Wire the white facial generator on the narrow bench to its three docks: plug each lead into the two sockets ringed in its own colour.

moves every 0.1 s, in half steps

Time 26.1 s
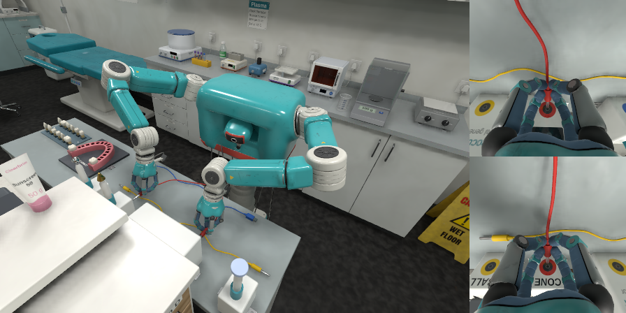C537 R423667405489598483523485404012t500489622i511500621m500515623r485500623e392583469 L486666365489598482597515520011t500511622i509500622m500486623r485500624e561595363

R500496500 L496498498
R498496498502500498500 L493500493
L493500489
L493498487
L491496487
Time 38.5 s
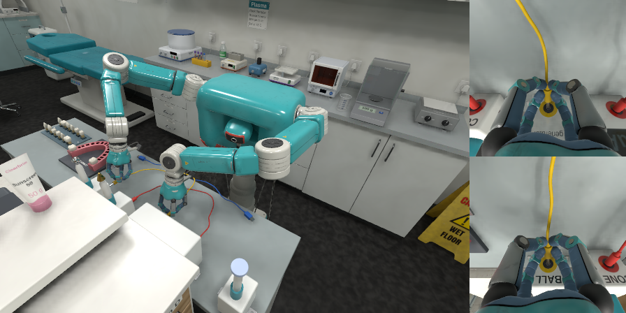C537 R395666420489598483523485404011t500491621i511500622m500515623r486500623e383583493 L454667382490598486597512519011t500510622i511500621m500485622r485500622e530600377

R494498485 L492496485
R493498487 L491498487
R495496493 L495498493
R496496496t500509495i484500491m500482490r518500490 L498496496i486500492m500517491r516500491
Rt500510494i482500489m500480488r520500488e503496494 Lt500489494i484500491m500519490r518500490
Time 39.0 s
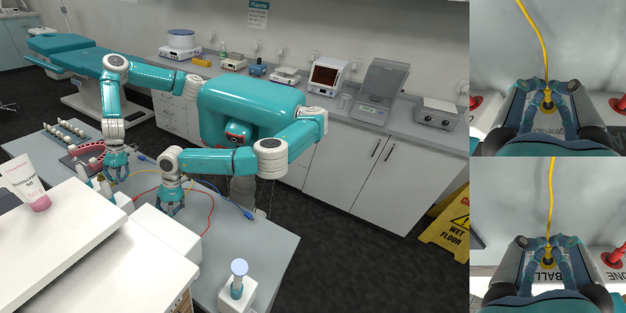C537 R393666417489598483522485404011t500491621i511500622m500515623r486500623e383584491 L453667379490599486597512519011t500510622i511500621m500485622r485500622e529601378

Rt500512493i480500488m500478487r522500487 Lt500488492i482500489m500521488r520500488
Lt500487492i481500488m500522487r521500487
hold
R497496494r522500486 L495496491
R490496483 L488496481496500502500
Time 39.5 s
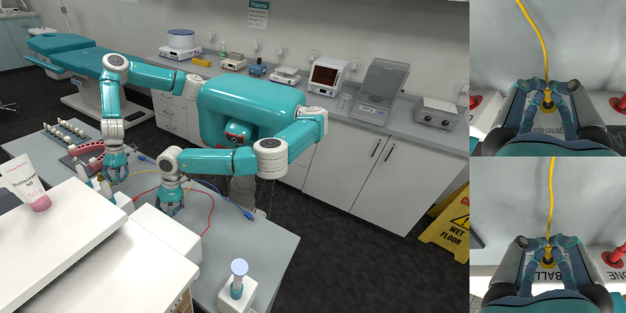C537 R392666416489598483522486404011t500491621i510500622m500515623r486500623e383583490 L452667378491599486597512519010t500509621i511500621m500486622r486500622e528601378

R486498476 L483498474494500503500
R485496474 L483498472493500505500e493496505
R485496474 L483496470493500507500
L485496476
R492496485498500502500 L490494485496500504500
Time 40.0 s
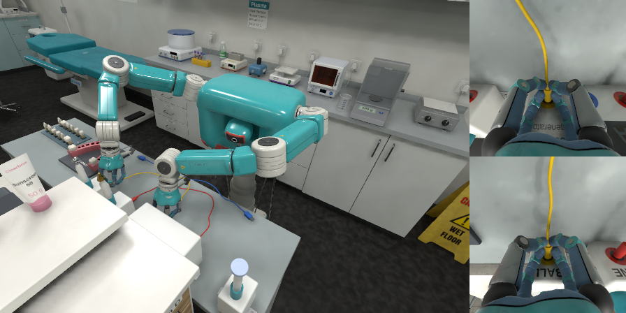C537 R391667414489598484522486403010t500491621i510500622m500515623r487500623e384585487 L450667375488598483597515518010t500509622i510500621m500486622r485500622e527601379

hold
hold
R497496494t500509494i483500489m500481488r520500488 L495494493t500490494i485500490m500519489r519500489
R502494500t500497499i497500496m500494495r506500495 L500494500t500502499i498500497m500505496r505500496
R504494504t500481502i516500501m500512500r487500500 L503492506t500518501i516500501m500487500r488500500
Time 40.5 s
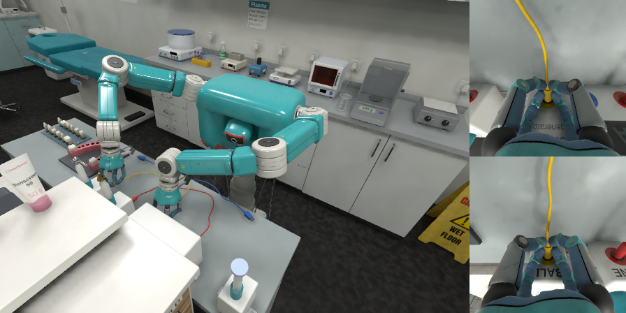C537 R391667414489598483522486403011t500490621i511500622m500515623r486500623e384584488 L450667375488598482597515518011t500510621i511500621m500486623r485500622e528600378

R507488511t500475502i524500501m500519500r479500500 L507488511t500525502i524500503m500480501r480500501
R512472519t500476502i526500502m500521501r477500501e502478516 L512476515t500524502i525500503m500478501r478500501
R513460526500504500500t500488500i516500501m500514501r485500501e501474524 L518462518500498500500t500513501i515500502m500486501r486500501
R514454534500522500500t500496500i507500500m500506500r494500500 L538454520500486498500t500504500m500494500r494500500
R515458548500542500500i501500500m500501500r499500500 L562454525500474498500r499500500
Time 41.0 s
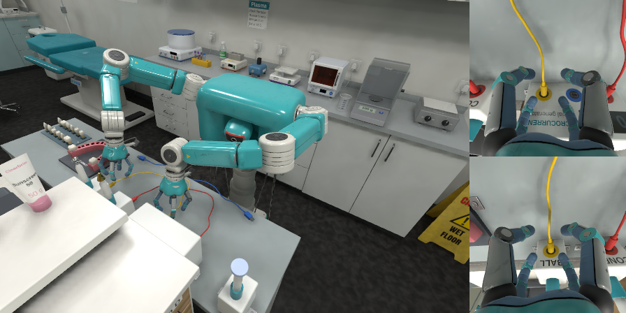C537 R394658420487598484511486402057t500465623i535500623m500535623r465500623e384579493 L457659379489597480596516525057t500535623i535500624m500465623r465500623e532594376

R518466556500556500500 L580462525500458500500
R520474560500562500500 L590474524502446500500
R517484562500566500500 L590486520502442498500
R513492562500566500500e503488526 L587492518502442498500e548476485
R514496560500566500500 L587496516502440498500e546480485
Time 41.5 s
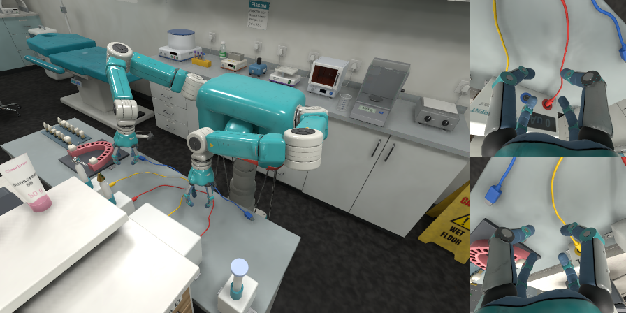C537 R398654437480598494454485412056t500465623i535500623m500535623r465500623e384575503 L481654385499598478571516568057t500535623i535500624m500465623r465500623e545586370

R514498558500566500500 L587498514502440498500e548484485
R514500560500566500500 L587502514502440498500
R513504562500566500500 L587506514502440500500
R513508564500566500500 L593512516502442500500
R515516566502564500500 L597518515502446498500
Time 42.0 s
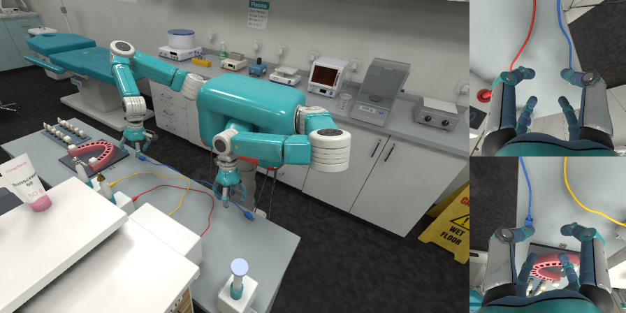C537 R401656454481598506412485456056t500465623i535500623m500535623r465500623e384576511 L506656388510598482525515596057t500535623i535500624m500465623r465500623e560584366

R514530560502550500500 L583530513500462498500
R509540547500532500500 L559538509500482498500
R505536527500516500500 L532534505
R503526510500504500500 L512524503500498500500
R502514502 L504514500
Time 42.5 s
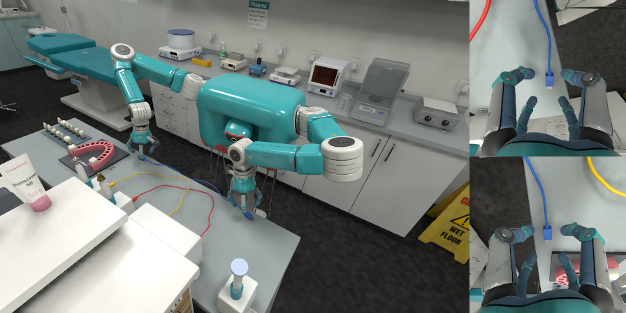C537 R403665462482598511404486475056t500465623i535500623m500535623r465500623e383579514 L517665390513598484512515598057t500535623i535500624m500465623r465500623e569588363

R500504502
hold
L500498502
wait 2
R504510500500496502500t500504500i496500500m500496500r504500500 L504510500t500495500i495500500m500504500r504500500
R504522498500494502500t500505500r505500500 L506522499i494500500m500505500r505500500
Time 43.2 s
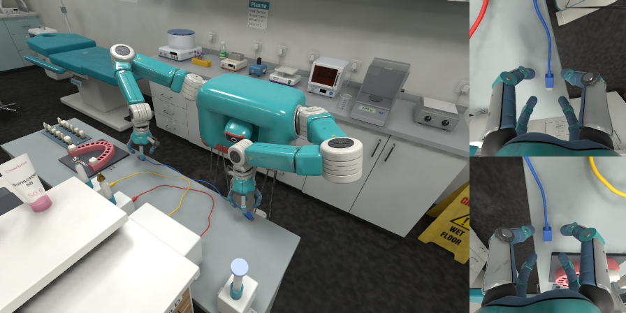C537 R403666462482598510405485474055t500465623i534500623m500534623r465500623e382580513 L517666390513598483512515598056t500534623i534500624m500465623r465500623e569589363

R504530498500494500500t500505500i495500500m500496500e496508479 L506528499t500495500m500505500r505500500
R502530500t500505500i496500500m500496500r505500500e496506483 L504528500t500495500i494500500m500505500r505500500
R502528502500498500500t500505500i496500500m500496500r505500500e496508485 L504526502t500495500i494500500m500505500r505500500
R502524502t500505500i496500500m500496500r505500500e498508484 L502522500t500495500i494500500m500505500r505500500e492510497
R500516500t500505500i496500500m500496500r505500500 L500516500t500495500i494500500m500505500r505500500
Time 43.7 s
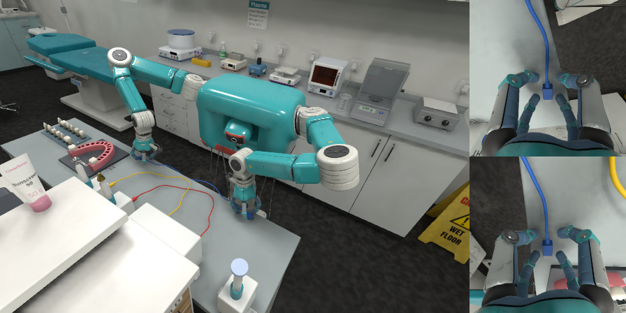C537 R404674462481598510406485470042t500473623i529500623m500529623r472500623e382582508 L518674390513598484512515598041t500527623i526500624m500472623r472500623e568594362

R500510502t500504500i496500500m500496500r505500500 L500510500t500495500i494500500m500505500r505500500
R498510502t500503501i497500501m500496500r505500500 L500510498t500496500i495500500m500505500r505500500
Rt500503501i497500501m500496500r505500500 L500510496t500496501i495500500m500505500r505500500
R496510502t500502501i498500501m500496500r505500500 Lt500497501i496500500m500505500r505500500
Rt500502501i497500501m500496500r505500500 Lt500498501i496500501m500505500r505500500
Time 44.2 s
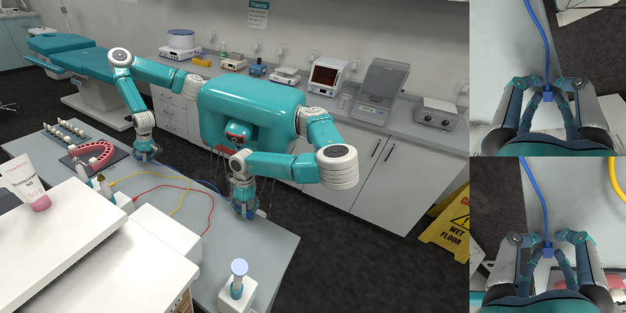C537 R404675462482598509406485470028t500481622i522500622m500523623r479500623e382582508 L518675390512598484512514598025t500518622i517500622m500479623r479500623e567594362

Rt500502501m500496500r505500500 Lt500497501i496500501m500505500r505500500
Rt500502501i498500501m500496500r505500500 L502508498i497500501m500500499r500500499
Rt500502501i498500501m500501500r500500499 L502508498t500498501i496500500r500500499
Rt500502501i498500501r499500499 Lt500498501i496500500
Rt500502501i498500501 L502508498500498498500t500498501i501500501
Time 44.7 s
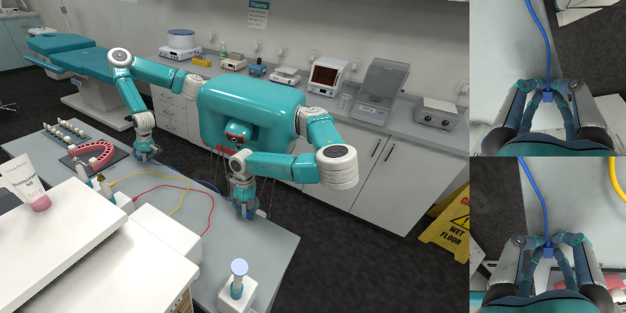C537 R404675462482598509406485471021t500486622i517500622m500521623r481500623e382582508 L518675390512598484512515598019t500513622i511500622m500480623r479500623e567594362

Rt500502502i498500502 Lt500498499i494500497m500509497r509500497
Rt500502501 Lt500492495i485500491m500518492r518500492
R498508504t500502501i498500501 Lt500487492i479500486m500524487r524500487
Rt500498501i502500501m500499500 Lt500488493
R498506504t500504498i493500497m500490496r509500496 L502504498m500522488
